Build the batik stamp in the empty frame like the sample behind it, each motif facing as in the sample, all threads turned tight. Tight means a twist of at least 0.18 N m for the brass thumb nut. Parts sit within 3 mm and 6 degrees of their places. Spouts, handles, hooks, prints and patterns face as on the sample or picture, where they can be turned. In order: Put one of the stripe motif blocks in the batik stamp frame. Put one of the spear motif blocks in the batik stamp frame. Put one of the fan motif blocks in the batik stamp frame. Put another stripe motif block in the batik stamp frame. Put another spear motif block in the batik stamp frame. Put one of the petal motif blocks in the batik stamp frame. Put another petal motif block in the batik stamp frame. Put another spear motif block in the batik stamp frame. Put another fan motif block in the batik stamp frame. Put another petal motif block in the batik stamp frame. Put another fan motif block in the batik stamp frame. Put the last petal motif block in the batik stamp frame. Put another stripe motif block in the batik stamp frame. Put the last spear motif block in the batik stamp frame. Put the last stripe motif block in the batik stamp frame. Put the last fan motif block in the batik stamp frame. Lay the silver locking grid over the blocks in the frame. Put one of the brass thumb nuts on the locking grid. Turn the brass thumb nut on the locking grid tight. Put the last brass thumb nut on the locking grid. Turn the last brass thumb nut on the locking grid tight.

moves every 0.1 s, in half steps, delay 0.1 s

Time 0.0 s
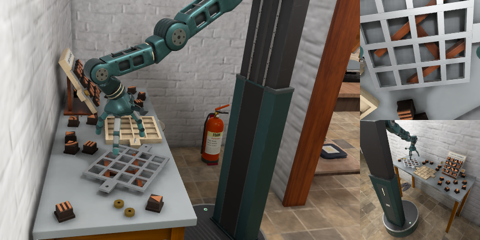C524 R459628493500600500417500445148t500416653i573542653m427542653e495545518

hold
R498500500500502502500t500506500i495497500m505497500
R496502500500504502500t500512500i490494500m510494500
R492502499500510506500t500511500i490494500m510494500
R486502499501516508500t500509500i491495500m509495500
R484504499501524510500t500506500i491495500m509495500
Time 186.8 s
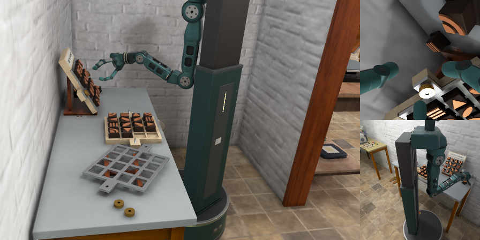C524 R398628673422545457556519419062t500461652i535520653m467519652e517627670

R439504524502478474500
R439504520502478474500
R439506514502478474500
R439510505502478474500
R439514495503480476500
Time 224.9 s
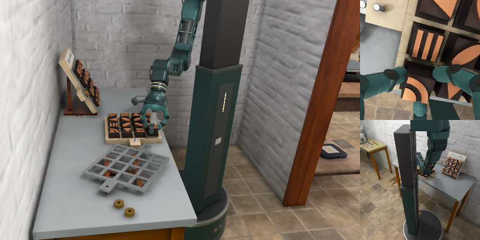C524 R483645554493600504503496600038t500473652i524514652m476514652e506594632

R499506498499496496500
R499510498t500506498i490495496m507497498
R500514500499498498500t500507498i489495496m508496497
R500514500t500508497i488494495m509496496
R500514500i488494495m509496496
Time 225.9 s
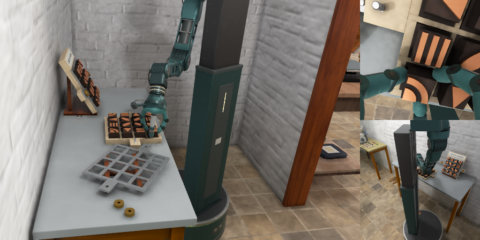C524 R483649553494600504500496600038t500474652i523514651m476514652e505593632

Ri488494495m509496497
Rt500506498i491496497m507497498
Rt500502499i497499499m502499499
R503500501t500499500i501500500m499500500
R502498499t500499500i501501500m499501500
R502494499t500498500i501501500m498501500
R500486500t500498500i502501500m498501500
R501478502t500494500i505503500m495503500
R502466508t500488500i510506500m491505500
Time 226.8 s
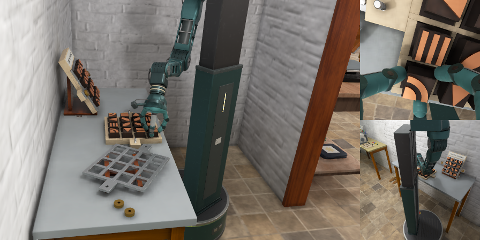C524 R483647553494600504500496600043t500471652i526515652m473515652e505593632

R506458519t500484500i514508500m487508500
R512460542499500496500t500486500m489507500
R517472566498500494500i507504500
R522488581498500494500i504502501
R523496583496500495500
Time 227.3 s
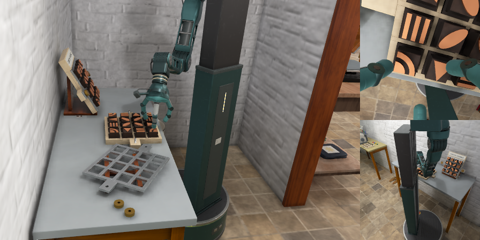C524 R485639561496600502500498600076t500453652i540523652m460523652e507597638

R521500571
R516500554499500496500
R509500535
R505502522501500497500
R503502510
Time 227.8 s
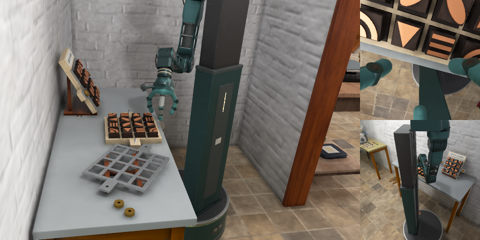C524 R490638577500600500501500600079t500452652i542524653m459524652e511601654

R501500504
hold
hold
hold
B495500499
B485500497
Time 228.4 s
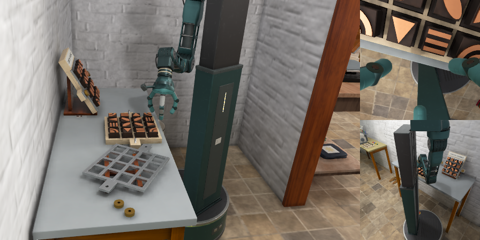C524 R490638578500600500500500600079t500452652i542524653m459524652e511602655

B473500495
B462500493
B452500491
B444501490
B437501488
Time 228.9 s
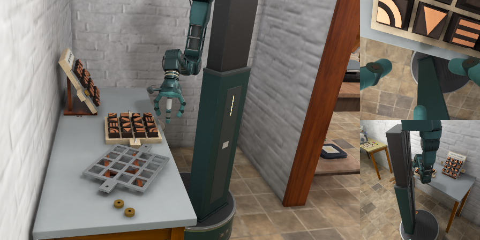C524 R500638569500600500502500600079t500452652i542524653m459524652e522602645

B433501489
B430501489
B429501489
B429501489
B432501489
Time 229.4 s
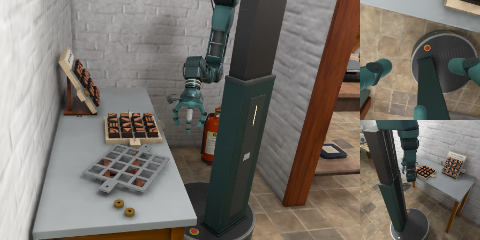C524 R521638546500600500506500600079t500452652i542524653m459524652e546602621

B437501489
B444500491
B452500493
B461500493
B471500494
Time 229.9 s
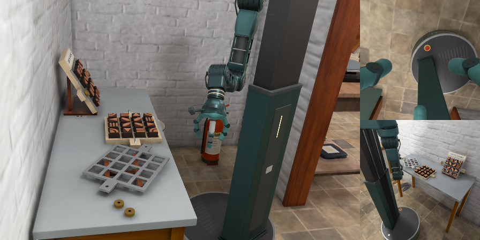C524 R540638525500600501510499600079t500452652i542524653m459524652e567602599

B483500497
B494500500
B500500505
B501500512
B501500521
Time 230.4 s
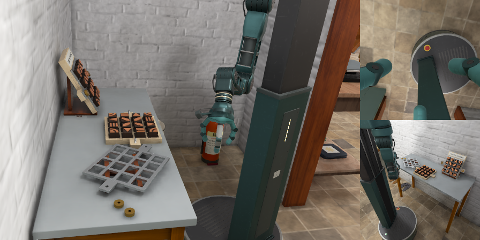C524 R544638519500600500510500599079t500452652i542524653m459524652e573602593

B502500530
B502500538
B502500544
B502500550
R500500500 B503500557
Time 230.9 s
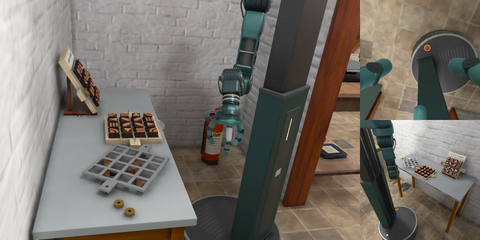C524 R552638515500600500500500600079t500452652i542524653m459524652e572602592

R502500499 B504500564
B504500569
B504500574
B504500578
B504500582
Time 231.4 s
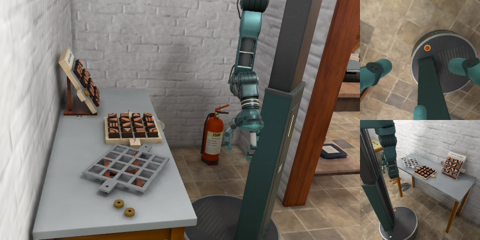C524 R569638509500600500477500597079t500452652i542524653m459524652e572602588

B504500584
B505501587
B505501588
R500500500 B505501589
B505501588
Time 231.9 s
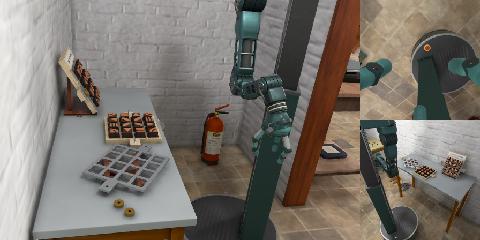C524 R594638507500600500449500586079t500452652i542524653m459524652e572602584

B505501588
B504501586
B504501584
B504501581
B504501577
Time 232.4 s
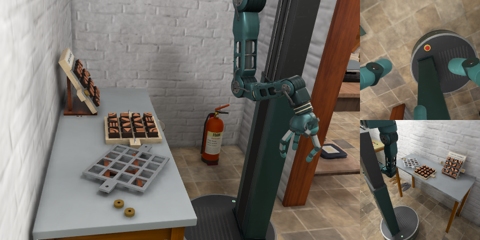C524 R618638513500600500425500566079t500452652i542524653m459524652e574602579

B504500572
B504500567
B503500562
B503500555
B502500548
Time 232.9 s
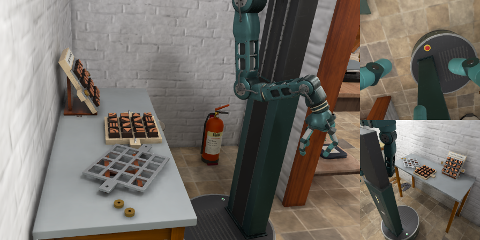C524 R635638524500600500411500545079t500452652i542524653m459524652e576602576

B502500542
B502500535
R499500498 B502500527
B501500518
B500500510
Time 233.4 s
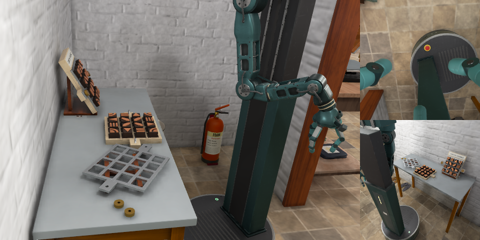C524 R644638531500600500405500532079t500452652i542524653m459524652e578602575

hold
hold
hold
hold
E494500
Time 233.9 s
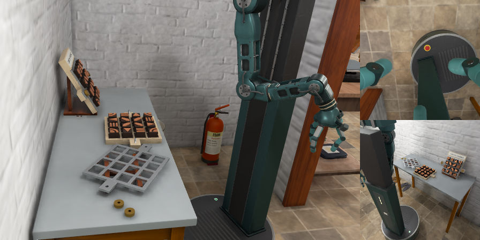C524 R645638532500600500405500530079t500452652i542524653m459524652e578602575

E474500
E442500
E406500
E377500
E360500
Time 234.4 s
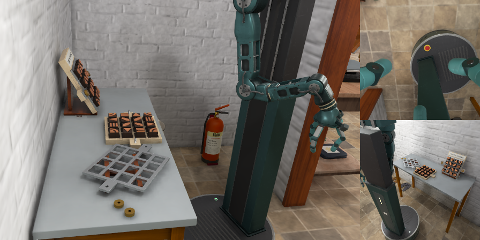C524 R645638532500600500405500530079t500452652i542524653m459524652e578602575

E358500
E371500
E399500
E436500
hold
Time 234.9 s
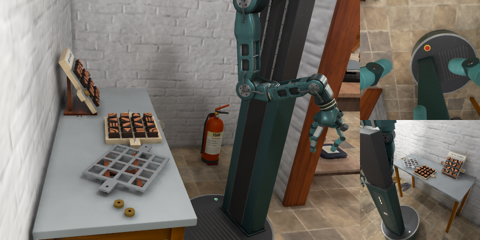C524 R645638532500600500405500530079t500452652i542524653m459524652e578602575

hold
hold
hold
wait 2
R494500492500498500500
R486500484498496500500
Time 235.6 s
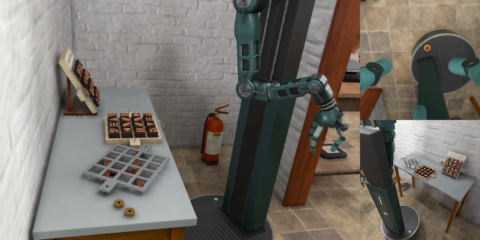C524 R645638532500600500405500530079t500452652i542524653m459524652e578602575

R473500469498492502500
R459500455498488502500
R444498437496482502500
R432500426496478502500
R426498420496474504500
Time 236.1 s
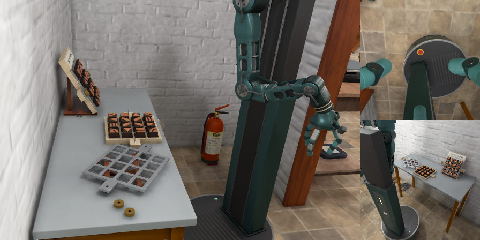C524 R637638523499600498402499522079t500452652i542524653m459524652e577601573

R420500418496474504500
R418498418494472504500
R418500420494472506500
R418498420494472506500
R416498420496472506500
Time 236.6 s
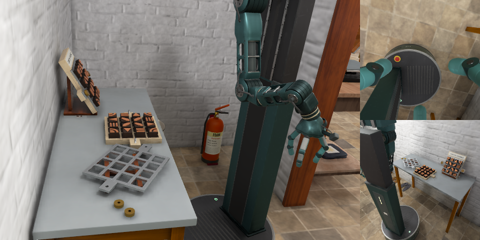C524 R616638502497600494400497498079t500452652i542524653m459524652e575600563

R416498422496472506500
R416498420496472506500
R416498422496472506500
R416498422494472506500
R414498424494474506500
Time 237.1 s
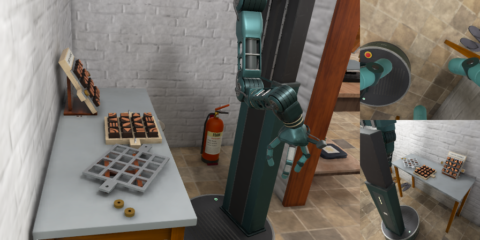C524 R595638481494599490404492474079t500452652i542524653m459524652e571594546

R412498426494474506500
R410496428494472506500
R408496432492470508500
R404496438492470508500
R401496446494468508500
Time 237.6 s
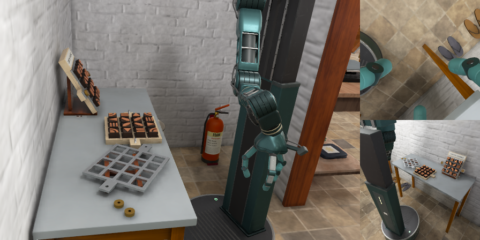C524 R572637462493598483414485452079t500452652i542524653m459524652e563583530

R397494459494464510500
R397494469494462510500
R400496483496460510500
R404496492498460510500
R408498504500460512500
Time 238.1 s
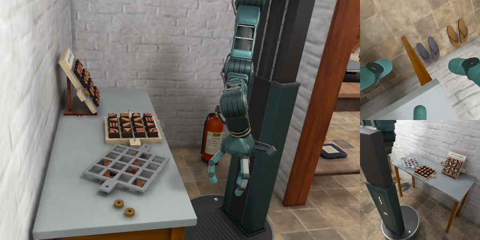C524 R546636452492597476435477428079t500452652i542524653m459524652e552570518

R412498512500460512500
R414498520502462510500
R417498524504462510500
R417500532506462510500
R419502540508460508500
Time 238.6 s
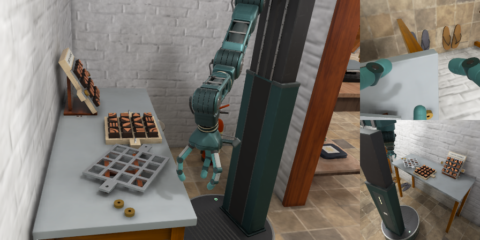C524 R523636456492596474465473410079t500452652i542524653m459524652e542564516

R421504548510462506500
R423506554512462506500
R426508564514462504500
R428508570516462502500
R432510578518464502500
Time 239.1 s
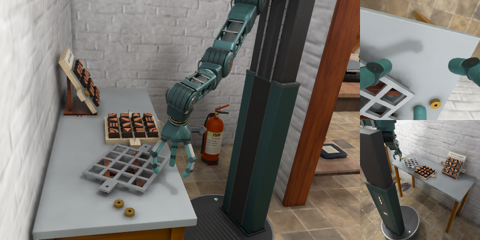C524 R502637469496598481500481402079t500452652i542524653m459524652e534565520

R436508582520466499500
R440506590520466497500
R442504593520464497500
R446504597520464495500
R450502595518466496500
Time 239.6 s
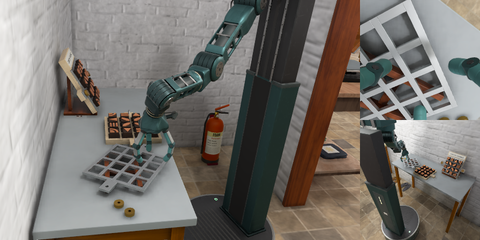C524 R486639491501600497531497405079t500452652i542524653m459524652e528572530

R458504589516468496500
R466510579514472496500
R474518563510480496500
R481524544508486498500
R491524524504492500500
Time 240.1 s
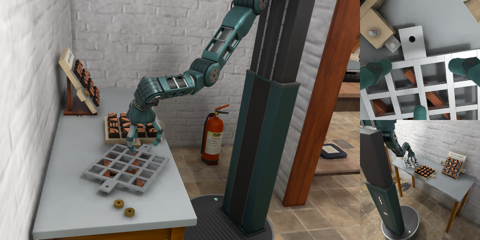C524 R476641513504599510554506416079t500452652i542524653m459524652e527580541

R496518508502496500500
R500510502
hold
hold
hold
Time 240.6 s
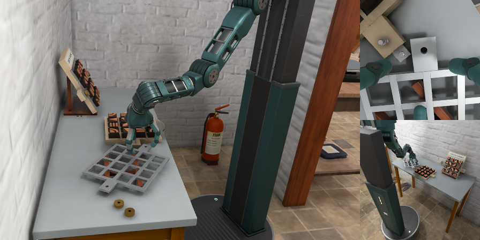C524 R474644516504599513557508418079t500452652i542524653m459524652e527581542

Rt500505501i495497500m494504500
hold
Rt500505501i495497500m494504500
Rt500506500i496498500m494504500
Rt500506500m494504500
Rt500506500m494504500
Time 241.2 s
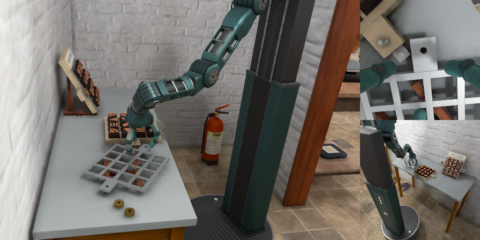C524 R474644516504599513557508418077t500458653i537521653m452528653e527581542

Rt500506500m494504500
Rt500506500m494503500
Rt500506500m495503500
Rt500505500m496502500
Rm496502500
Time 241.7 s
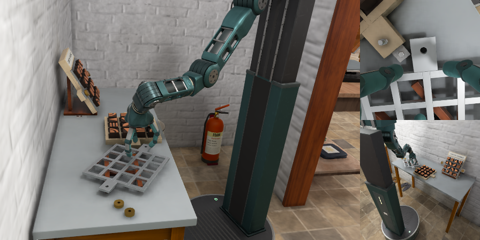C524 R474644516504599513557508418076t500468653i535520653m443533653e527581542

Rm497502500
R500502500m497502500
R502510500m497502500
R504520498
R504526498
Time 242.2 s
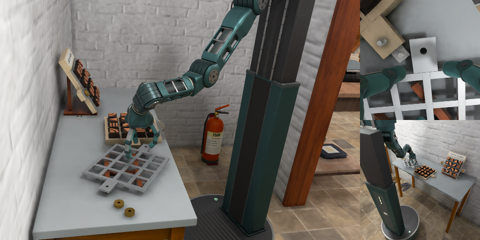C524 R475646516504599513557508418078t500471653i535520653m438536653e527581542

R502528500
R500522500
R498516500
hold
R500502500
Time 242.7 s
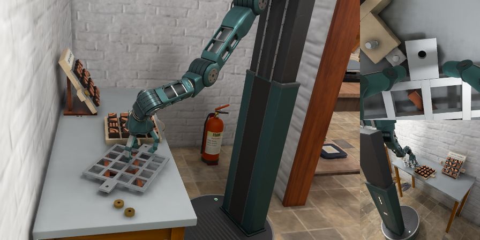C524 R475652516504599513557508418078t500471653i535520653m437536653e526580541

hold
hold
Rt500504500i497498500m501499500
Rt500506500i495497500m503498500
Rt500506500
Rt500506500i495497500m503498500
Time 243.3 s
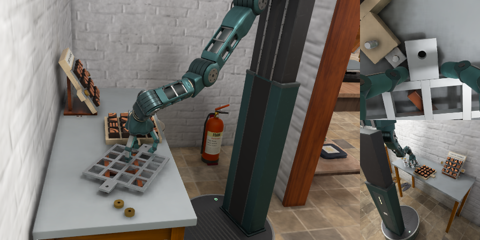C524 R475651516504599513557508418072t500475653i532519653m439535653e526580541

Rt500506500i495497500m503498500
Rt500501500i498499500m503498500
Rt500500499i499500499m504498500
Rm504498500
Rm504498500
Rm504498500
Rt500506498i493496498m507496501
Rt500518492i477487491m524486499
Rt500529484i465479480m540477492
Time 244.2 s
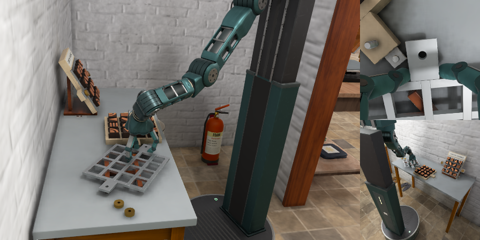C524 R475652516504599513557508418062t500478653i530517652m446531653e526580541

Rt500531481i462478476m544474489
hold
hold
Rm541476490
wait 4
R500498498
hold
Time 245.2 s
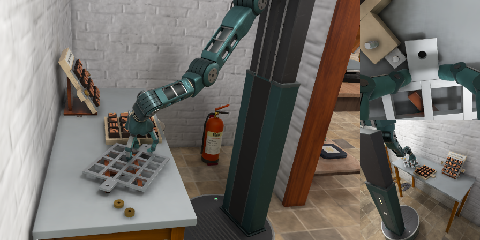C524 R475652516504599513557508418057t500480652i528516652m449530653e526580541

Rt500529483i463477477
Ri463477477
Ri464477477
Ri464477477
R500498500i464477477
R500496500i464477477
R500492500i464477477
R500484500i464477477
R500474500i464476477
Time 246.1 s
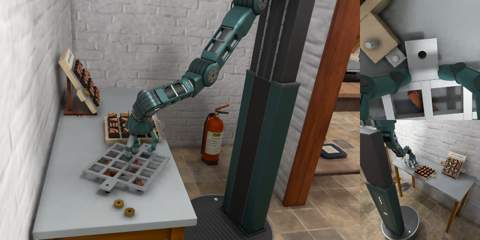C524 R475651516504599513557508418057t500480652i528516652m449530653e526580541

R500464500i464476477
R500466500i464476477
R500474500i464476477
R500486500498500500500i464476477
Ri464476477
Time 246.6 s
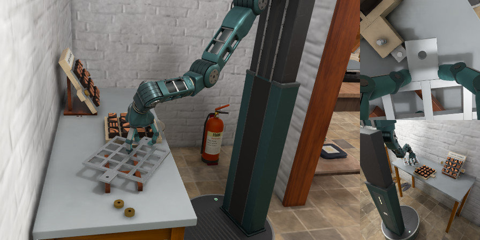C524 R475644516504599513557508418057t500480652i528516652m449530653e527581542

Ri464476477
Rt501529483i465476477
R500498500t501529483i465476476
R500492500t501529483i465475476
R498486502t501529483i465475476
R496480510498498500500t501529483i465475476
R495474520498496500500t501529483i465475476
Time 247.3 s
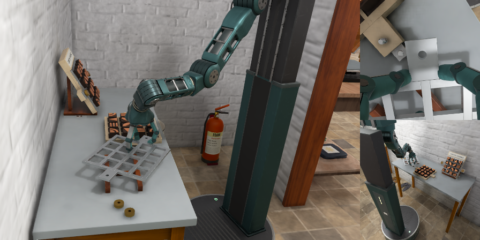C524 R475642516504599513557508418057t500480652i528516652m449530653e527582543

R489474536498492502500t501529483i465475476
R485476550498490502500t501528483i465475476
R480484567498486500500t501528483i465475476
R476490579498484500500i465475477m540476490
R474496587500482500500i465475477
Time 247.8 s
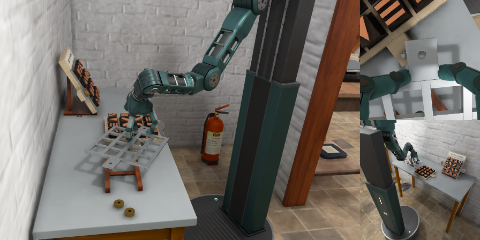C524 R472637526503599512563508423057t500480652i528516652m449530653e529587550

R474498589500480500500i465475477
R472500591500480500500t501528483i465475476
R472500591500480500500t501528483i465475476m540477490
R472500591500480500500t501528483i465474476
R472498591500482500500t501528483i465474476
